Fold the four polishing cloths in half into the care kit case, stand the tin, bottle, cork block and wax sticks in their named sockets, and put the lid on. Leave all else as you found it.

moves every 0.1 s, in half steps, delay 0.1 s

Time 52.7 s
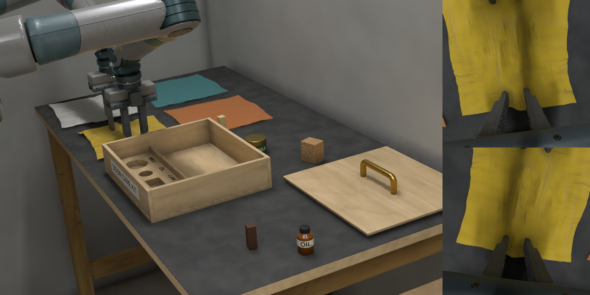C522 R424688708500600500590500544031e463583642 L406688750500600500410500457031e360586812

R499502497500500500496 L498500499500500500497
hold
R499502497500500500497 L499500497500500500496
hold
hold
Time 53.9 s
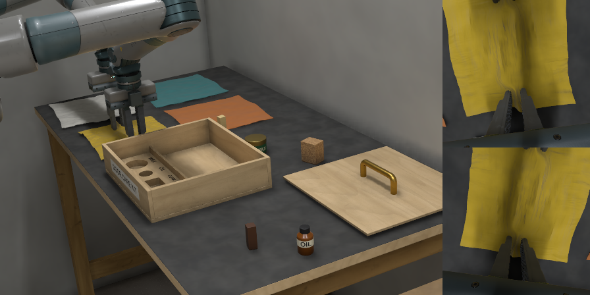C522 R424688708500600500590500543018e463582643 L406688750500600500410500457018e359586812

hold
hold
R497502497499500502495 L499500497500500500496
hold
hold
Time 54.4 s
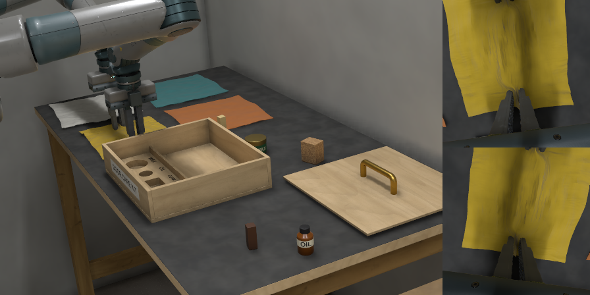C522 R424688708500600500590500543011e463582643 L406688750500600500410500457011e359586812

R499502496500500500500
R499502496500500500497 L498500499500500500497
L498500499500500500505
hold
hold
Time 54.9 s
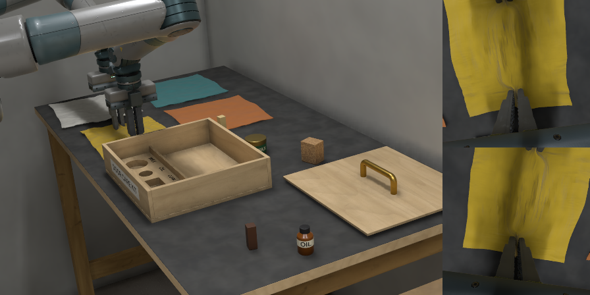C522 R424688708500600500590500543006e463583642 L406688750500600499410500457007e359586813

R498502495500500500497 L498502499502500501505
hold
R498502495498500499504
hold
R498502495497500501495 L498500499500500500490
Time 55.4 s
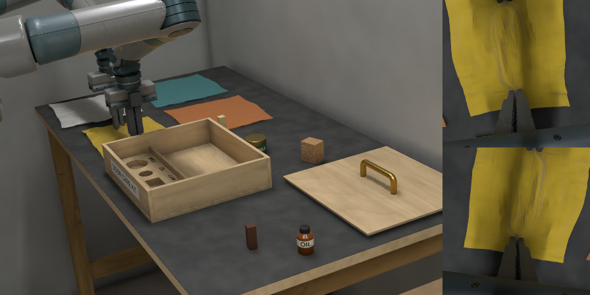C522 R424688708500600501590499543004e463583642 L406688750500600500410500457004e359586812

hold
hold
R499502496500500500500
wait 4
R499492496 L498490499
R499480496 L496480499
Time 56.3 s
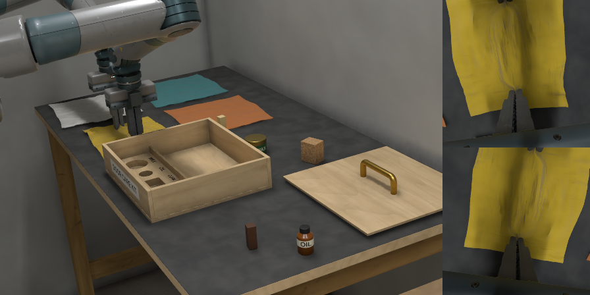C522 R424688708500600501590500543002e463583642 L406688750500600499410500457002e359586813

R499466496498502499500 L496466499502502501500
R501456496 L496456499e499466497
R499450496 L498448499502502501500
R501448496500502500500 L498446499
R501444496 L498442499500502500500
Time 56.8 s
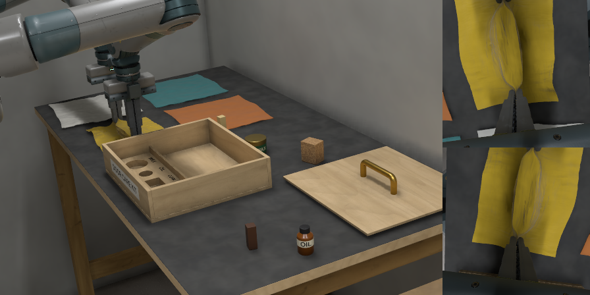C522 R424681708500600500590500543002e463578641 L405681750500600500409500457002e358581813

R501442496 L498440499
R501436496e496456488 L496438499
R501432496e493450489 L499432497
R504426495e492448487 L501426498
R506422496 L503420499502498501500
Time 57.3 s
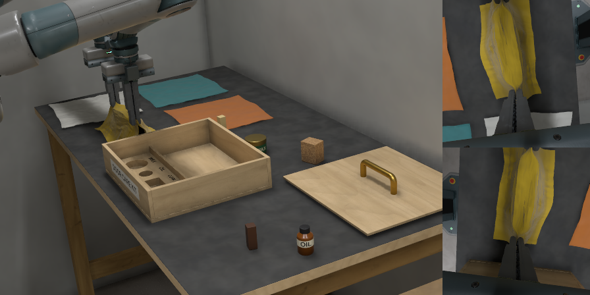C522 R425668708500600501591500542002e462569638 L405668750501600499409500458002e355573813

R506418494500498500500 L503418497
R508418496 L504420495
R508426494500498500500 L506426494
R511434493 L508434494e500462489
R520442486 L517442487e512464483
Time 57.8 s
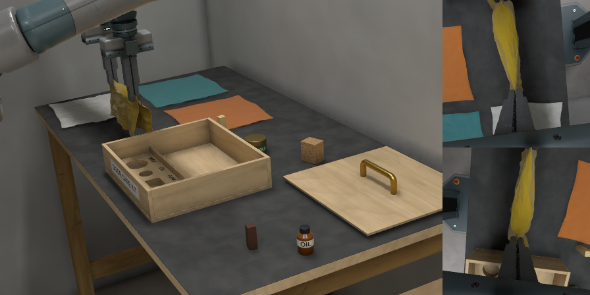C522 R426652708500600501590500543002e461559634 L406652750501600500410500457002e352564812

R532448475 L528448476
R549454458 L545454457
R563456442 L563456442
R575462427 L577460428
R582466419e504498399 L581466421e589476430
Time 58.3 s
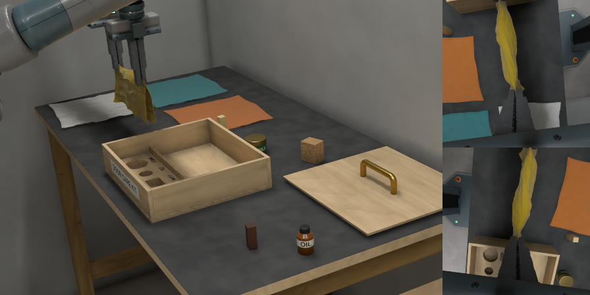C522 R434641702500600500590500543002e461554623 L414641744500600500410500457002e359557806

R580474418e503502403 L582474419e586480425
R577480421e500508411 L578480419
R571490426e500514417 L574488424
R569496427 L569494427
R569500427 L568500429
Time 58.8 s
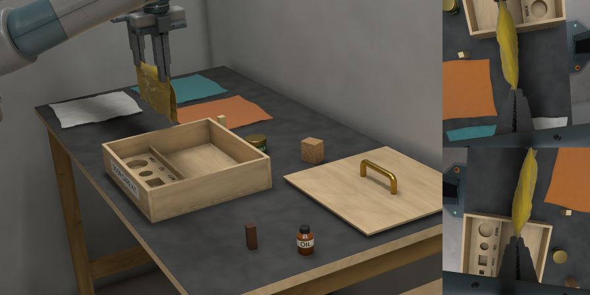C522 R451635685500600501590500543002e462555602 L431635727500600500410500457002e377552791

R569500425 L567502426
R568502422 L568502422
R569502420e489520430 L569502420e564512415
R569504420e487518434 L569502420e561512411
R567502420 L568502422e558514410
